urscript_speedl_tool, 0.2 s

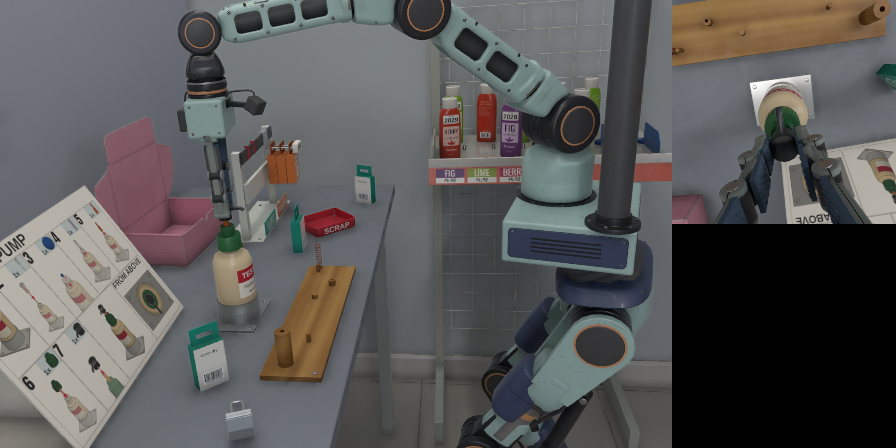R -218 352 1028, -1 100 0, -3 0 -100, 23. Base. Camera 574, -3 37 93, 100 7 0

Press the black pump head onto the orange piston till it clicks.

speedl(in_tool([0.002, -0.014, -0.036, 0.00, 0.00, 0.00]), a=5)
rq_move(231)
set_base([0.000, 0.000, 0.00])
